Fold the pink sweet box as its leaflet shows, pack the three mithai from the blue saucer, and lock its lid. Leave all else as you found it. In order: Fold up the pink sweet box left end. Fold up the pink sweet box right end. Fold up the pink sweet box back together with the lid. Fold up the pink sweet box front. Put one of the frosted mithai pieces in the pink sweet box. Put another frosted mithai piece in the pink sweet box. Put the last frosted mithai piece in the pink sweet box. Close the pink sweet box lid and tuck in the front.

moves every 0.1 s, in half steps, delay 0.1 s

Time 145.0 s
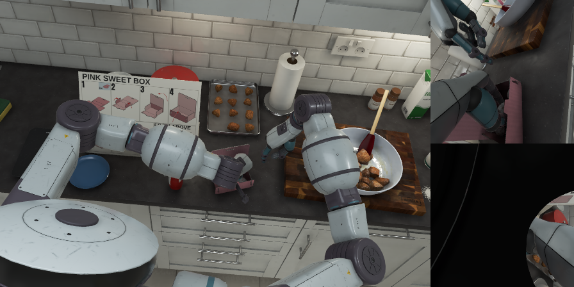C552 R576769453537591517407537503000t544596617i540636649m508550580e603740343 L532795443475594523434501425012t522465653i523421655m509444579e416716429

Lt500501500
Lt501502500i500499500
hold
Li500499500
hold
R499500502498502499500 L500498500t500499500
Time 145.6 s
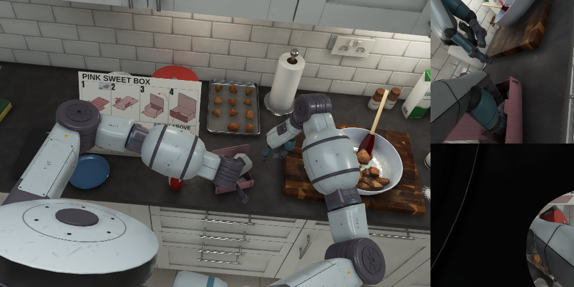C552 R576769453537592517407537503000t544596617i540636649m508550580e603740343 L532795443475594523434501425015t522467653i523419655m509444579e416716429

R498498506493504502500 L500488500
R497498515487508508500 L500476500e500480503
R498496523482512511500 L500462500e500472503
R497496528477514515500 L501452498502502501500t500501500i500499500e498470503
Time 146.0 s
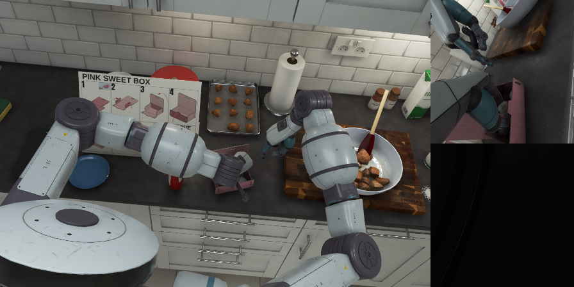C552 R576769454535593511406534504000t544596617i540636649m508550580e601739347 L532792443475594523434501425015t522467653i523419655m509444579e416714430

R495496531474514516500 L503444492505508504500t499505500i499494500m500501504e500462503
R493498530472516514500 L506444482508514506500t499506500i499493500m500502508e506458502
R494496528474516516500e466470560 L508466471514520508500t499504500i499495500m500502509e512466501
R496498529474516516500e470460555 L509492464517526510500t500501500m500500508e516478499
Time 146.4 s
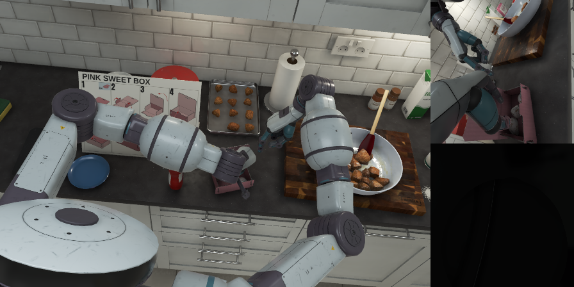C552 R574768460522597487403523510000t544596617i540636649m508550580e593736360 L533780441475592530428503430022t521472653i522413655m509446585e416706430

R496498526475516514500e468458554 L509504464518528513500m500500506e518482499
R491498523477516515500e466462550 L509504467519528511500m500500503e520480497
R479500512478518516500e474482533 L509506464517528510500m500500502
R467504498479522515500 L507506463517528510500
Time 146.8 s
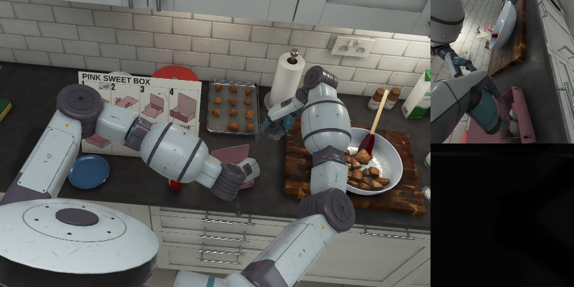C552 R571768464507594466403514518000t544596617i540636649m508550580e585728372 L535780434475584548415505447023t521472653i522412655m509446592e420701430

R456508485482524514500 L507504463518528513500
R450508476485524517500 L509506464516528512500
R447510471485526517500 L508522469516526509500e521490495
R447512471485526517500 L505540476514522508500
